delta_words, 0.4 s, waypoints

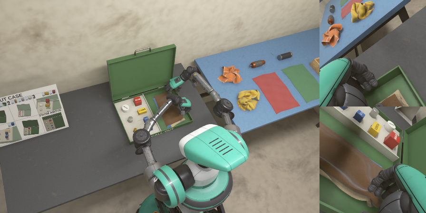R 281 1583 1150, 0 100 0, -93 0 -36, 37, tips 15 21 124, 21 73 125, 4 73 125, -13 73 122, -28 75 109. L 341 1557 981, 1 100 0, -90 1 -44, 31, tips 15 -24 124, 21 -70 125, 4 -70 125, -12 -71 122, -28 -72 109. Base. Camera 1637, 10 83 54, 99 -12 0

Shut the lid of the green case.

R right 1 up 42 near 7 tipaway 0 open 2t500499500i500501500m500501500r500501500l500501500 L left 33 up 32 near 27 tipaway 0 open 5t500502500i500498500m500498500r500498500l500497500 B500500500
